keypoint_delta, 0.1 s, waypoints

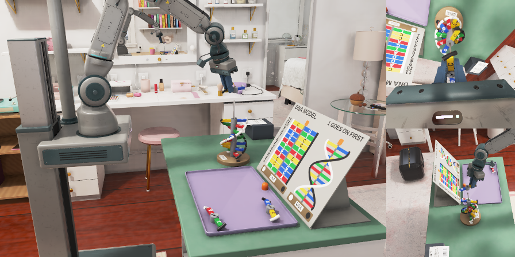R 135 258 1325, 26 95 18, -56 -1 83, 13. Base. Camera 1319, -1 30 95, 100 2 0

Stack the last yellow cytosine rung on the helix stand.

R500533500493499511508500490 B500500500
